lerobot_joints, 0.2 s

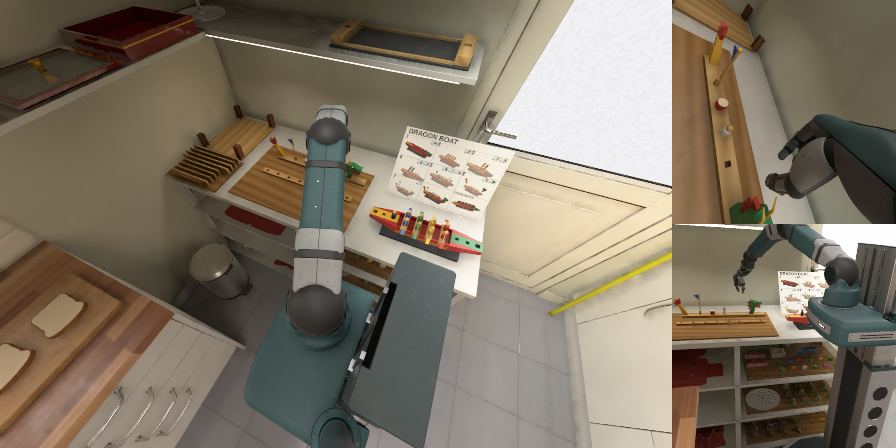R joints 69 61 60 22 -16, 340 -699 991, -15 -10 -98, 57 -82 0, 14, tips 15 27 124, 16 68 126, 6 43 74. Torso joints 730. Base. Head -65 55. Camera -29 107 1671, 24 -52 -82, -91 -42 0
{"j1.pos": 68.6, "j2.pos": 60.6, "j3.pos": 59.9, "j4.pos": 21.5, "j5.pos": -16.3, "grip.pos": 14, "thumb_x.pos": 15.3, "thumb_y.pos": 26.6, "thumb_z.pos": 124.5, "index_x.pos": 15.5, "index_y.pos": 67.6, "index_z.pos": 125.7, "middle_x.pos": 6.2, "middle_y.pos": 43.3, "middle_z.pos": 74.2, "t1.pos": 729.6, "forward.pos": 0.0, "left.pos": 0.0, "turn_left.pos": 0.0, "pan.pos": -65.0, "tilt.pos": 55.1}

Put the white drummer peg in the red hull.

{"j1.pos": 68.7, "j2.pos": 60.5, "j3.pos": 60.1, "j4.pos": 21.4, "j5.pos": -16.4, "grip.pos": 14, "thumb_x.pos": 14.6, "thumb_y.pos": 27.2, "thumb_z.pos": 124.4, "index_x.pos": 15.4, "index_y.pos": 67.9, "index_z.pos": 125.8, "middle_x.pos": 6.1, "middle_y.pos": 43.4, "middle_z.pos": 74.4, "t1.pos": 729.6, "forward.pos": 44.5, "left.pos": -0.1, "turn_left.pos": -0.2, "pan.pos": -65.0, "tilt.pos": 55.1}
